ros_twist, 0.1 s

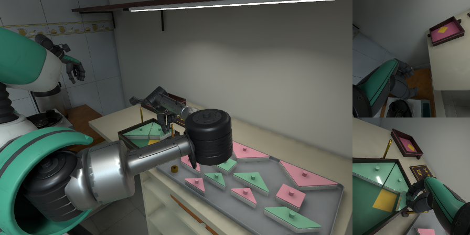R 570 -84 79, 3 -1 -100, 94 33 3, 4, tips 15 36 124, 24 57 126, 6 54 125, -11 42 57, -22 41 52. L 533 425 244, 1 -1 -100, -99 -16 -1, 36, tips 15 -22 125, 21 -72 126, 4 -73 125, -12 -73 122, -27 -75 109. Base. Camera -50 -548 529, 75 49 -46, 53 -85 -3

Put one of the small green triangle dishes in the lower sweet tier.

right_twist: {linear: {x: -0.004, y: -0.004, z: -0.039}, angular: {x: 0.00, y: 0.00, z: 0.08}}
right_gripper: {position: 0.000}
right_thumb: {thumb_x: 0.000, thumb_y: 0.000, thumb_z: 0.000}
right_index: {index_x: 0.000, index_y: 0.000, index_z: 0.000}
right_middle: {middle_x: 0.000, middle_y: 0.000, middle_z: 0.000}
right_ring: {ring_x: 0.000, ring_y: 0.000, ring_z: 0.000}
right_little: {little_x: 0.000, little_y: 0.000, little_z: 0.000}
left_twist: {linear: {x: 0.000, y: 0.000, z: 0.000}, angular: {x: 0.00, y: 0.00, z: 0.00}}
left_gripper: {position: 0.036}
left_thumb: {thumb_x: 0.000, thumb_y: 0.000, thumb_z: 0.000}
left_index: {index_x: 0.000, index_y: 0.000, index_z: 0.000}
left_middle: {middle_x: 0.000, middle_y: 0.000, middle_z: 0.000}
left_ring: {ring_x: 0.000, ring_y: 0.000, ring_z: 0.000}
left_little: {little_x: 0.000, little_y: 0.000, little_z: 0.000}
cmd_vel: {linear: {x: 0.000, y: 0.000}, angular: {z: 0.00}}
